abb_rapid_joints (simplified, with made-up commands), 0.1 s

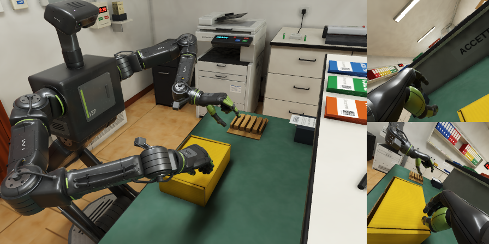R joints 78 44 -74 85 119 -53 -39, 542 -97 926, 0 35 -94, 36 87 32, 6, tips 15 36 124, 21 57 125, 4 57 125, -12 58 122, -27 61 109. L joints 107 45 -121 124 3 -73 110, 570 160 969, 70 0 -72, -72 0 -70, 37, tips 15 -10 124, 15 -81 125, 6 -44 75, -10 -40 66, -22 -39 60. Torso joints 329. Base. Camera 798 -637 1460, -40 75 -52, 89 44 -5
T_ROB_R: MoveAbsJ [78.1,44.3,-73.7,84.5,118.9,-53.2,-38.7], v10, fine, tool0;
T_ROB_R: g_MoveTo 6.3;
T_ROB_R: Set_thumb [14.7,35.8,124.1];
T_ROB_R: Set_index [20.9,57.2,125.1];
T_ROB_R: Set_middle [4.1,57.0,125.0];
T_ROB_R: Set_ring [-12.3,58.2,121.5];
T_ROB_R: Set_little [-27.1,60.5,109.3];
T_ROB_L: MoveAbsJ [107.0,45.5,-120.6,123.6,2.7,-72.7,110.0], v10, fine, tool0;
T_ROB_L: g_MoveTo 37.4;
T_ROB_L: Set_thumb [14.9,-10.1,124.4];
T_ROB_L: Set_index [15.2,-81.2,125.4];
T_ROB_L: Set_middle [5.9,-44.0,74.5];
T_ROB_L: Set_ring [-9.9,-40.3,66.1];
T_ROB_L: Set_little [-21.5,-39.0,59.7];
Set_torso [329.1];
Set_base [0.0,0.0,0.0];

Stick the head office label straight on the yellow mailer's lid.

T_ROB_R: MoveAbsJ [75.9,45.8,-71.7,86.1,120.7,-55.6,-47.9], v150, fine, tool0;
T_ROB_R: g_MoveTo 6.2;
T_ROB_R: Set_thumb [14.3,36.0,124.2];
T_ROB_R: Set_index [20.9,57.4,125.2];
T_ROB_R: Set_middle [4.1,57.2,125.1];
T_ROB_R: Set_ring [-12.4,59.0,121.6];
T_ROB_L: MoveAbsJ [105.9,49.1,-121.7,116.6,-2.3,-63.5,111.2], v300, fine, tool0;
T_ROB_L: g_MoveTo 30.6;
T_ROB_L: Set_thumb [15.0,-14.8,124.4];
T_ROB_L: Set_index [15.2,-78.4,125.4];
T_ROB_L: Set_middle [5.9,-43.0,74.5];
T_ROB_L: Set_ring [-10.3,-40.4,66.3];
T_ROB_L: Set_little [-21.3,-39.0,59.7];
Set_base [-0.1,0.0,0.0];
